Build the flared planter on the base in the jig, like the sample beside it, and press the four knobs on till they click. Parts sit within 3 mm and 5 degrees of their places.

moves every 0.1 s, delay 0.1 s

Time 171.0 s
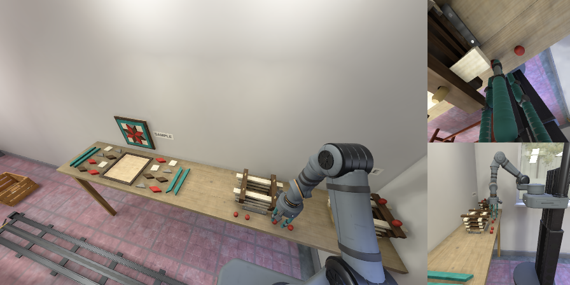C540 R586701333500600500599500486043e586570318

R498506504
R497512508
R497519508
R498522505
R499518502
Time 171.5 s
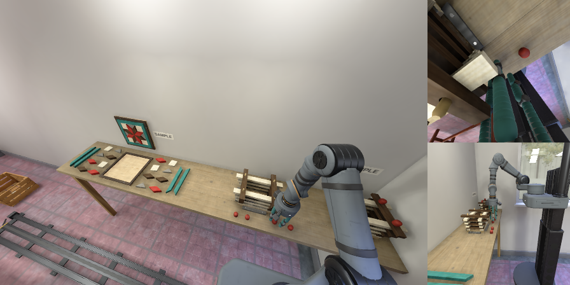C540 R585705335500600500599500486043e586575322

R500512500501500500460
R500507500500500500460
R500503500500500500460
R500501500500500500464
hold
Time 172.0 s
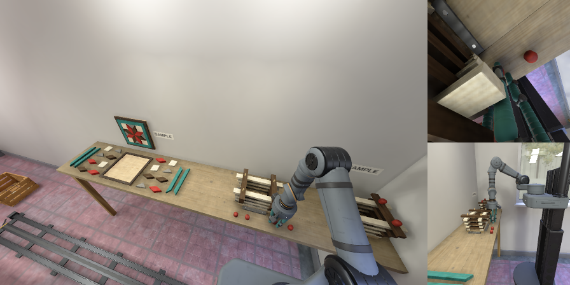C540 R585712336500600500599500486028e585580326

hold
R500492499e501494492
R501483497e502485484
R506471490e505474475
R510462482e508466468
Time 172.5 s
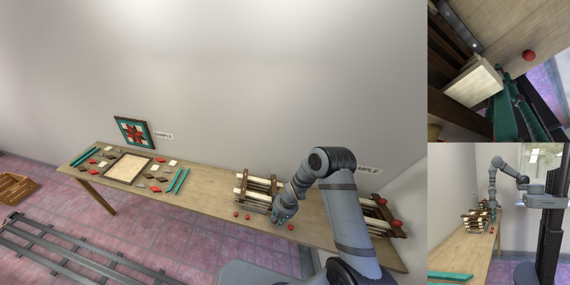C540 R585708335500600500599500486024e586577322

R511458481e509464462
R509456485e506465461
R506454496
R502453509
R501457524
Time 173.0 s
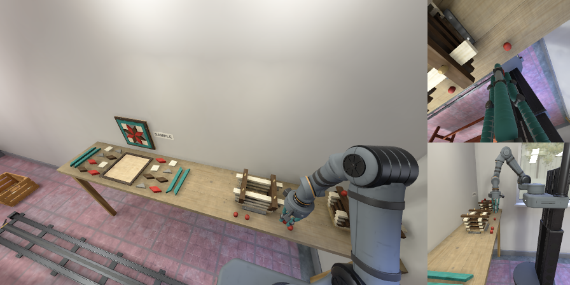C539 R590685328500600501599500486024e589559303

R502465535
R503477544
R503487550
R502495553
R502499553
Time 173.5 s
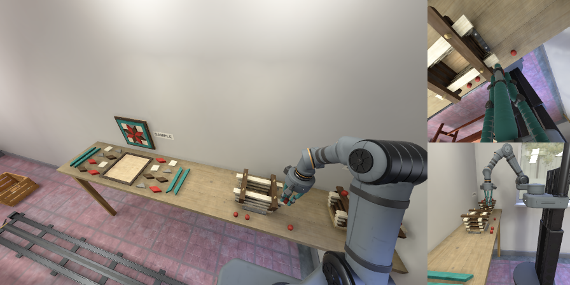C540 R591669347499600499599500486024e588556304

R503500552
R503499550
R503496543
R502494534
R501495522
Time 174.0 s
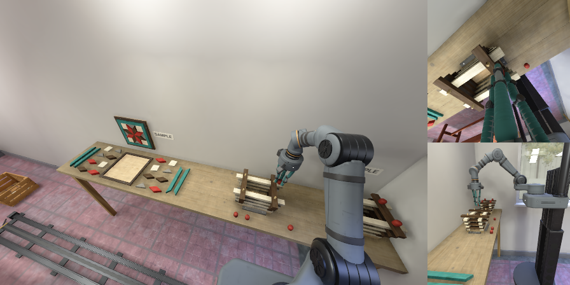C540 R592668373500600499599500486024e586566323

R501496513
R501498506
R500501502
R500502500
hold
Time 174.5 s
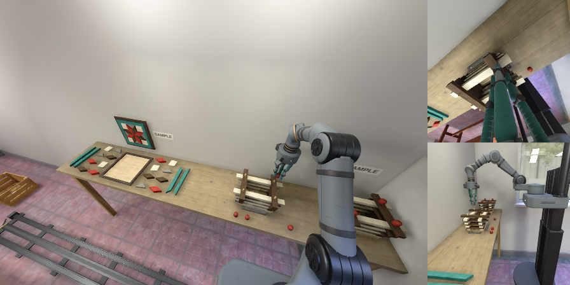C540 R592666381500600500599500486024e586569328

R500501500
hold
R500500500
hold
R499500500
R495504498
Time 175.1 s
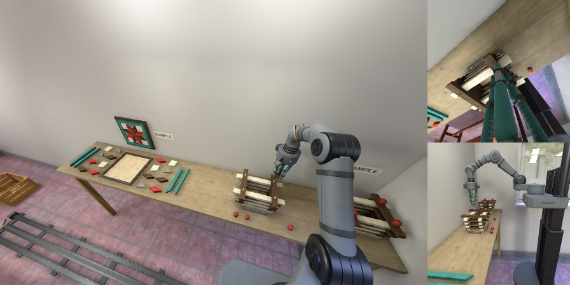C540 R592666381500600500599500486024e586569328

R492509496
R493510496
R496510497
R498509499
R500507500
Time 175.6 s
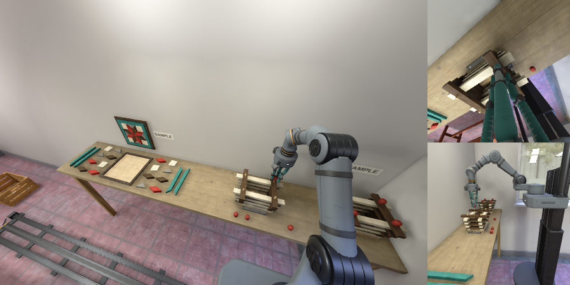C540 R589671379500600500599500486024e585569328

R500507500
R500508500
R500510500
R500511500
R500511500
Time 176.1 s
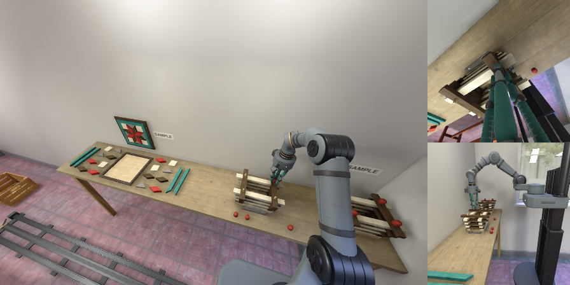C540 R589675379500600500599500486024e585571330

R500514500
R500514500
hold
hold
R500508500
R500502500
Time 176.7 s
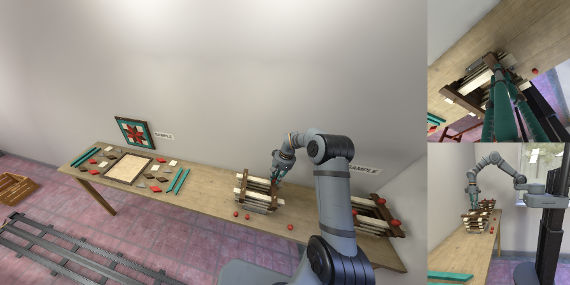C539 R590675380500600501599500486024e585571331

R500500500
R500498500
hold
hold
R500498500499500500514
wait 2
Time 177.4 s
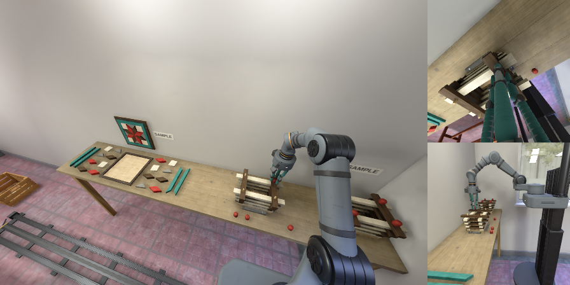C540 R589675379500600501599500486024e585571329

hold
hold
hold
hold
hold
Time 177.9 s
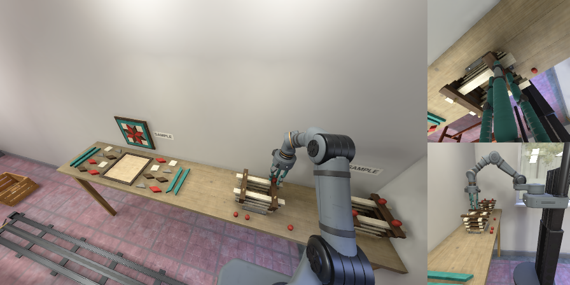C540 R589675379500600500599500486038e585571329

R500496500
R500487499
R496476497500502500500
R490466494500504500497
R478463487500508500497
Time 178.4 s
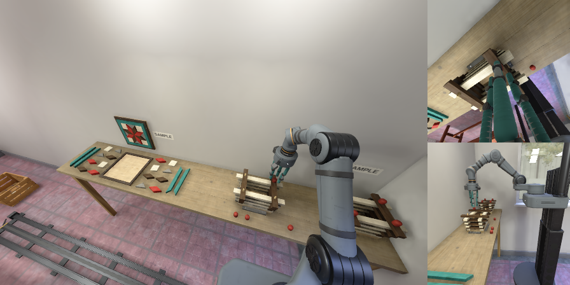C540 R588667378500600500599500484038e584568327

R463468477500514500500e483478473
R453476471499519500500
R449484467499520500500
R447493467499521500500
R446500467499521500500
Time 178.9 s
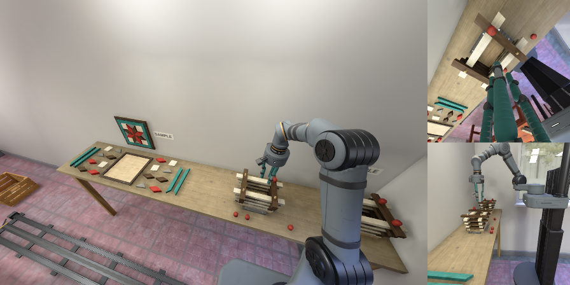C540 R566653364501600501589500455035e574556313

R447507467499521501500
R448513467499521501500
R453521470499519501500
R459530474500516501500
R471540482500512501503
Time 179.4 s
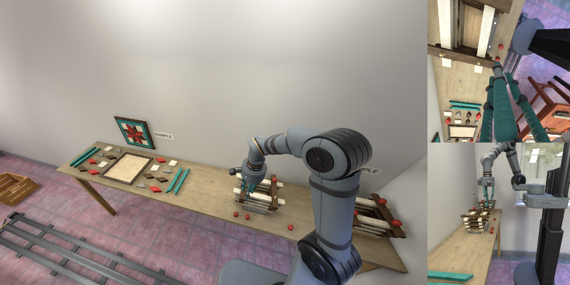C540 R539661347501600500567500426035e562551305

R486547491499507501500
R496553497
R500556500
R501552500e487532526
R501542500501500500500e489529519
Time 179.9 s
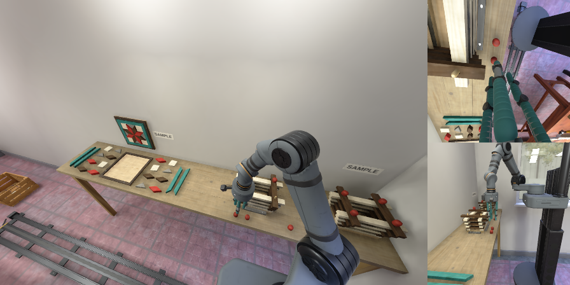C540 R533688342500600499560499420038e550562317

R502530500
R501520501501500501497
R500511501
hold
hold
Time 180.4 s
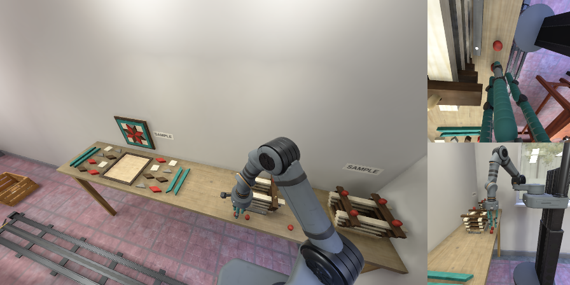C540 R533700343500600500560500420035e546572324

hold
hold
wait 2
R498506504
R497513507
R497520506
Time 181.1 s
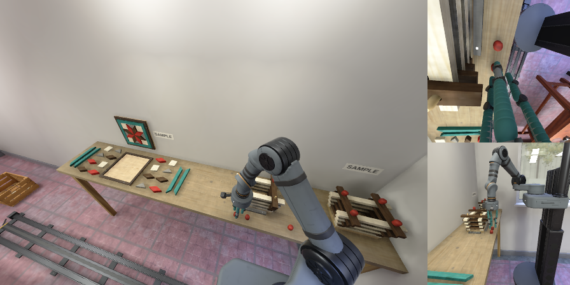C540 R533701344500600500560500420035e545573326

R498523504
R499518502
R500511501500500500465
R500506500
R500504500
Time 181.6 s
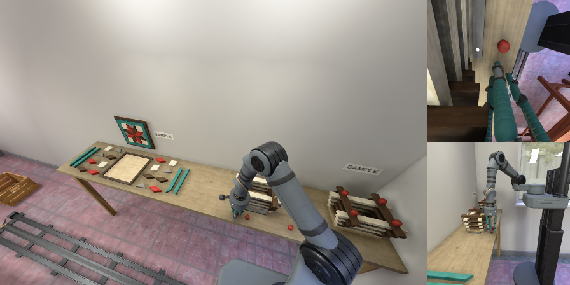C540 R532711345500600499560499420035e542581331

hold
hold
hold
hold
R500492499
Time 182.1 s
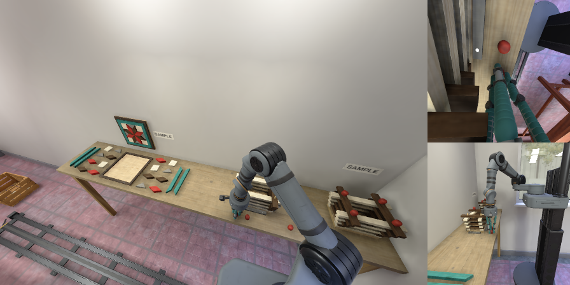C540 R532712346500600500560500420024e542582331

R501482498
R504469494
R507458488
R507452488
R505450491
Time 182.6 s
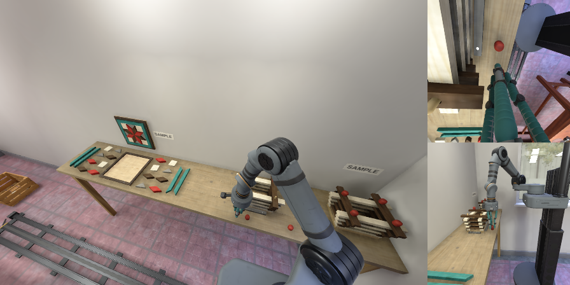C540 R534699343500600500560500420024e546571324

R503449498
R502450505
R506455517
R510462530
R513473541
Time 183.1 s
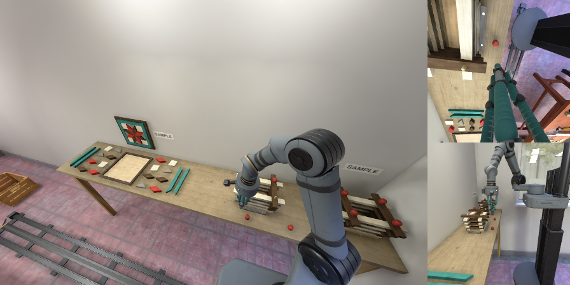C540 R536672344500600500560500420024e557555310

R516483547
R517491549
R517496550
R517501550
R517504548
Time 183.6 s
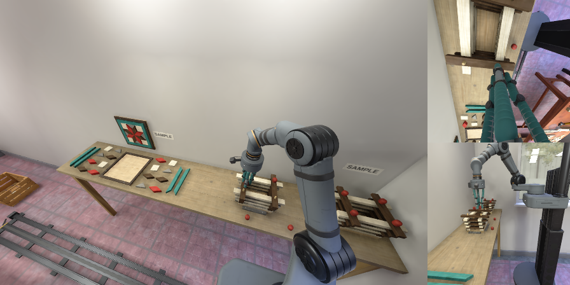C540 R544663368500600498560499420024e560559321

R514505541
R511505532
R508504522
R505503513
R502503506
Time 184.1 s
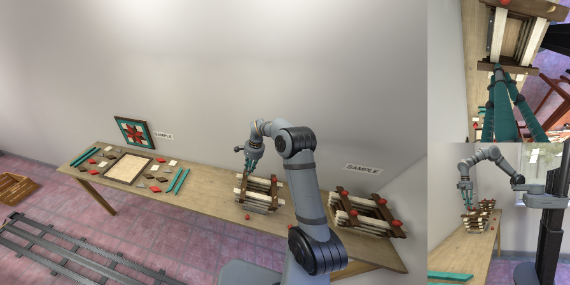C540 R551665388500600499560499420024e561569335

hold
R500501500
R500501500
hold
hold
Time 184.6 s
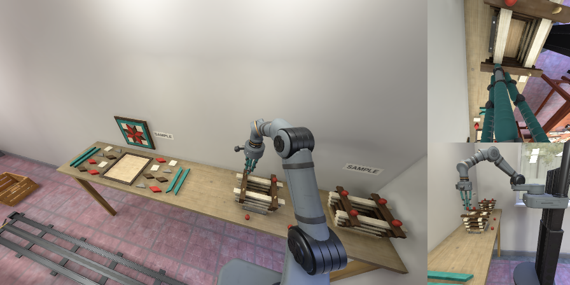C540 R552666389500600500560500420024e561570336

hold
R494504502
R490508503
R492510503
R496510502
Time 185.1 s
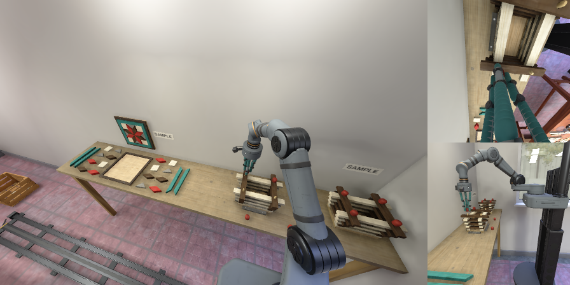C540 R549668390500600499560499420024e559571338

R498508500
R500507500
R500507500
R500508500
R500510500
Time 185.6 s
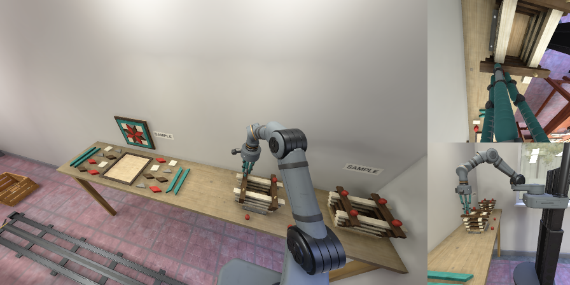C540 R548673390500600499560500420024e558573339

R500511500
R500511500e502507501
R500513500
R500514500
hold
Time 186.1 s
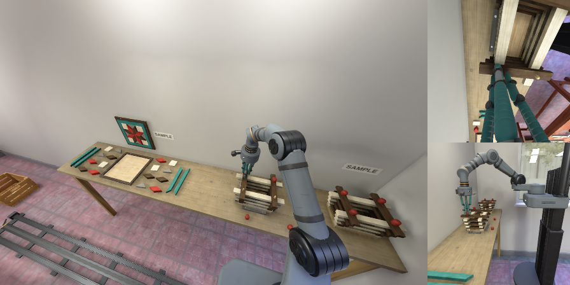C539 R548675392500600501560501420024e559575341

hold
R500507500
R500502500
R500499500
R500498500
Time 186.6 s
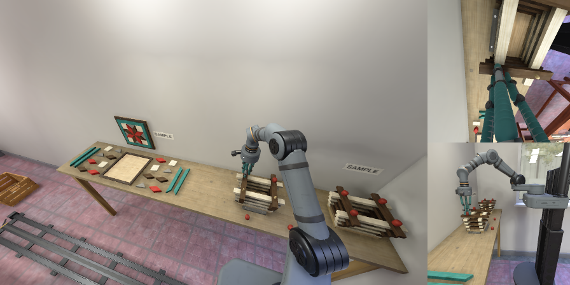C540 R548675390500600500560500420024e559575339

hold
hold
R500498500500500500514
hold
hold
hold
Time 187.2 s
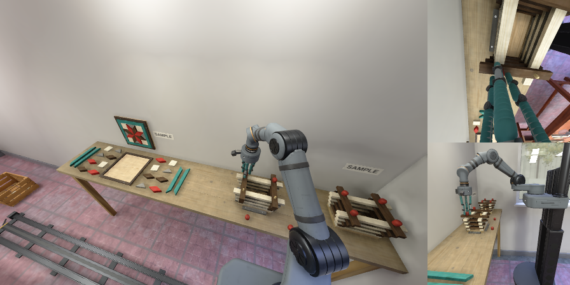C540 R548674391500600501560500420036e559574339

hold
hold
R500495500
R500488500
R502476498500499500497
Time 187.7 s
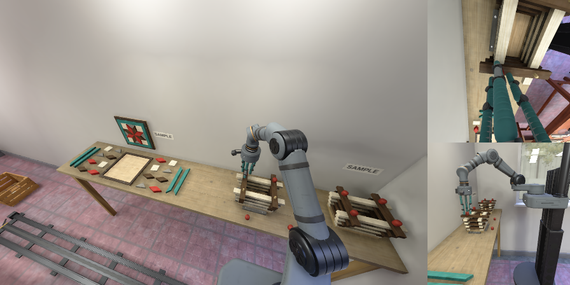C540 R548673391500600500560500420038e559574339

R506463494500498500500
R514460484499496500500
R524467472499492500500
R534480462499489500500
R539492457499487500500
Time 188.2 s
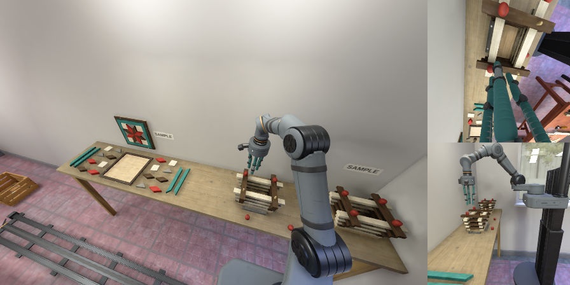C540 R556655382500600501567500426035e564563329

R541503454499486500500
R541511454499486500500
R539517456499487500500
R538522457499487500500
R537527458499487500503
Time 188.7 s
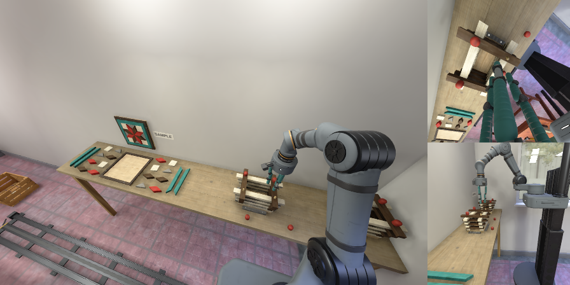C540 R578660358500600501584500445035e578554310

R536530460499488500500
R534534462499489500500
R532539464499490500500
R528542468500491500500e524517503
R524544474500492500500e524524509
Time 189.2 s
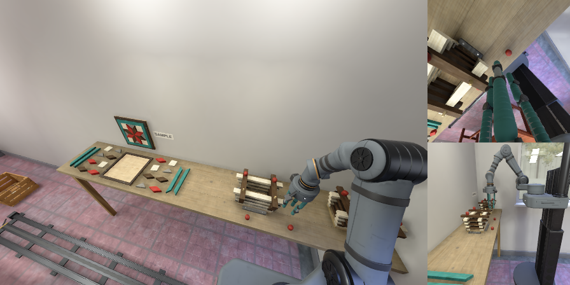C540 R597679337500600500594500465038e591556304

R518542480500494500500
R511537488500497500497
R505528494500498499500
R502518498
R500510499
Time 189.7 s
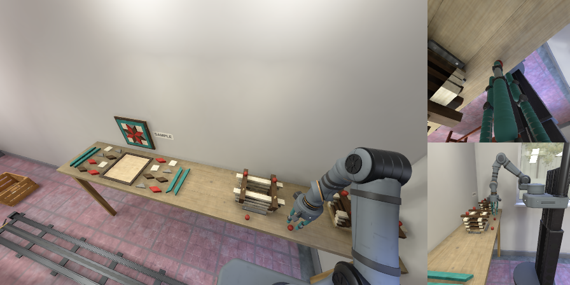C540 R604699329500600500596500473035e600569311

hold
hold
hold
hold
R501506499
R502514499
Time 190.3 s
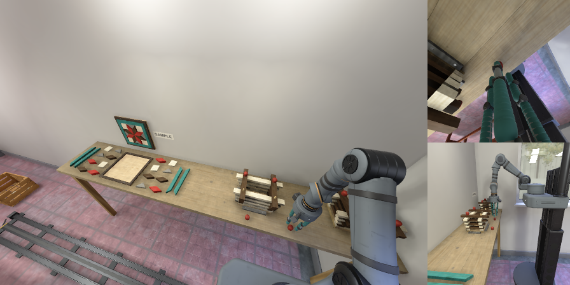C540 R604701329500600500596500473035e601571313

R501520499
R501522500e505519509
R500517500e503516504
R500511500500500500465
R500506500
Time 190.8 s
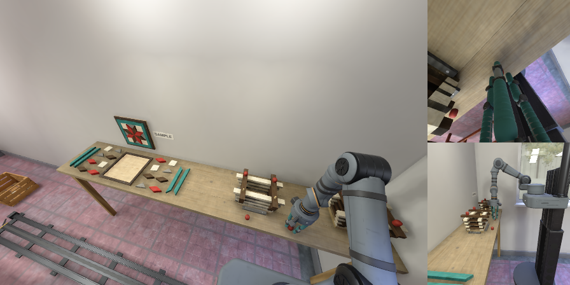C540 R605710328500600500596500473035e602579317

R500503500
hold
hold
hold
hold
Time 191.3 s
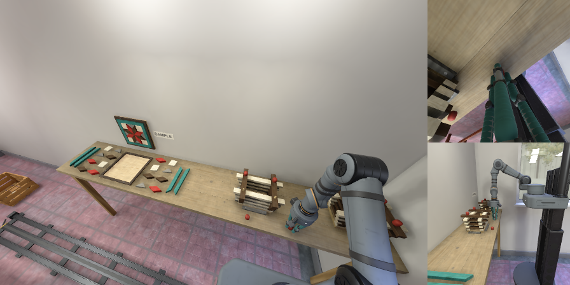C540 R605711329500600500596500473025e603580317

R500492500e498493489
R499481501
R497467503
R495457507
R491452512
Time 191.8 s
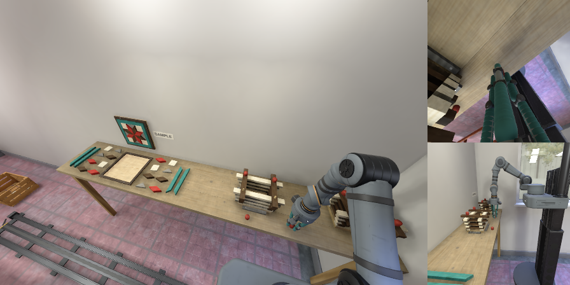C540 R604703330500600500596500473024e601574312

R487452516
R483455521
R481458525
R478462528
R476466530
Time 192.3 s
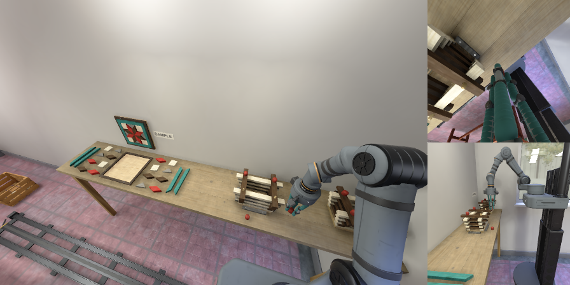C540 R597678339500600500596500473024e592558303

R478475528
R481484524
R486491518
R491496511
R496500505
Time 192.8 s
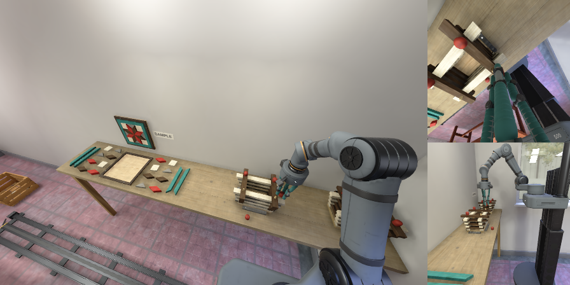C540 R586666351500600499596499473024e585556306

R499502502
hold
R500502500
hold
hold
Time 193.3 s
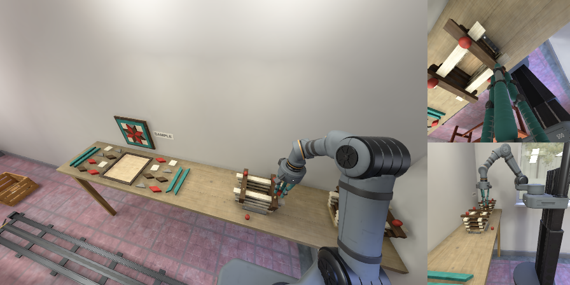C540 R585666353500600500596500473024e584556307

hold
R496504499
R491508499
R492509499
R496509499
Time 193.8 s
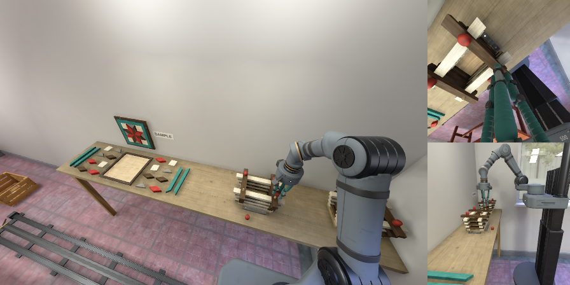C540 R583669353500600500596500473024e583557308

R499508500
R500507500
R500507500
R500507500
R500509500
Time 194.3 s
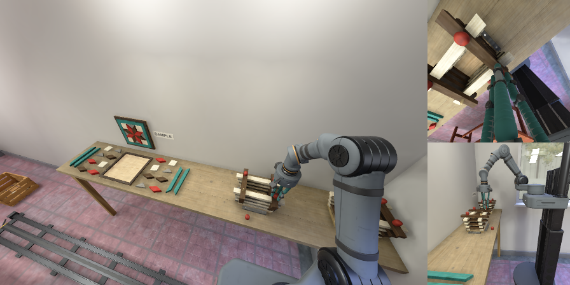C540 R582673352500600500596500473024e583558310

R500512500
R500511500
R500513499
R500514499
hold
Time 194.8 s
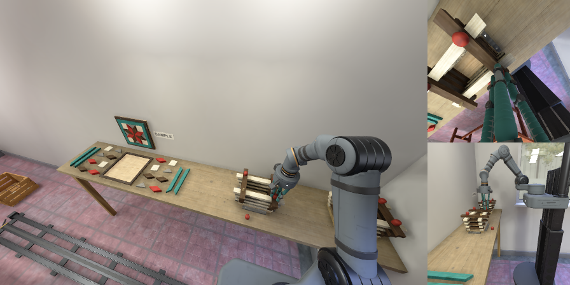C539 R582675354501600501596499473024e583560313

hold
hold
R500507499
R500501499
R500499499
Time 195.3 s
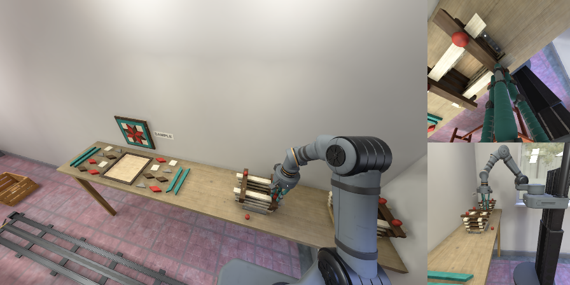C540 R582675353501600501596499473024e583559312

R500498499
R500497499
hold
hold
hold
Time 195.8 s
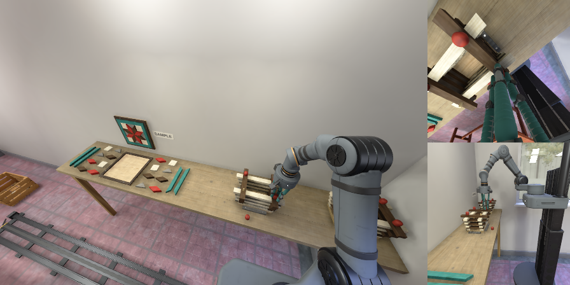C540 R582675352501600500596499473024e583559311

R500498499500500501514
hold
hold
hold
hold
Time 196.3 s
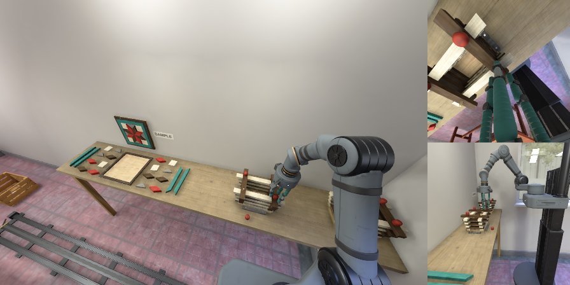C540 R582674352500600500596500473038e583559311

hold
R499496500
R499489500
R500483500500500500497
R500478500
